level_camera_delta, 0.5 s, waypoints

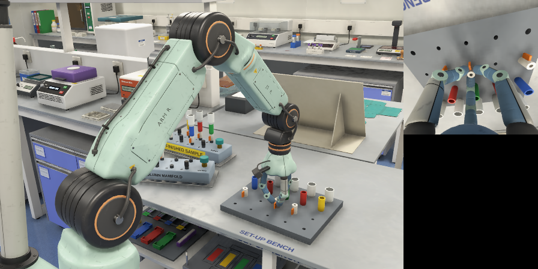R 194 589 975, 0 100 0, -19 0 98, 11, tips 0 -13 147, 12 7 147, -12 7 147. Base. Camera 635, -1 37 93, 100 4 0

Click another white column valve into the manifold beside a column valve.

R499492501500500500489t500509494i487493492m513493492
